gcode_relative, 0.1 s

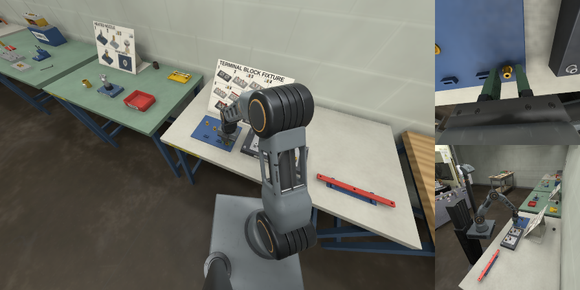R 465 168 36, 0 0 -100, -34 -94 0, 30. Base. Camera 11 174 671, 55 6 -83, 10 -99 0

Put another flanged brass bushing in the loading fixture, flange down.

G91 G1 X-0.6 Y-0.2 Z-0.7
